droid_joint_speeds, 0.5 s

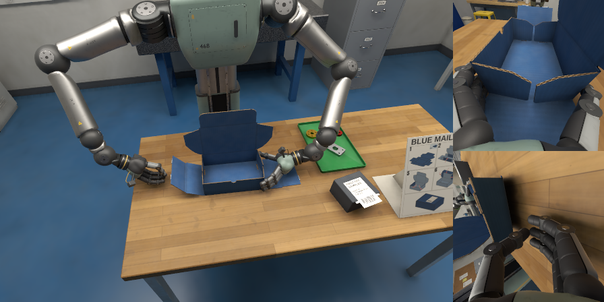R joints 70 76 -124 98 -17 36 -154, 361 -301 47, 5 77 -63, -3 -63 -78, 0, tips 0 -7 143, 23 8 146, 0 9 146, -23 8 146. L joints 30 51 -73 84 -33 40 106, 404 100 33, -3 -95 -32, -100 4 -2, 126, tips 0 94 133, 23 -84 140, 0 -80 142, -23 -80 143. Torso joints 829. Base. Camera 1056 -104 869, -69 8 -72, 16 99 -4

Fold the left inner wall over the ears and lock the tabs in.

[-0.16, -0.17, 0.07, 0.06, 0.20, -0.12, 0.15, 0.93, 0.000, -0.003, 0.001, 0.000, 0.003, -0.001, 0.000, 0.004, -0.001, 0.000, 0.003, -0.001, 0.00, 0.00, 0.00, 0.00, 0.00, 0.00, 0.00, 0.00, 0.000, 0.000, 0.000, 0.000, 0.000, 0.000, 0.000, 0.002, 0.002, 0.000, 0.002, 0.001, -0.001, 0.000, 0.000, 0.000]
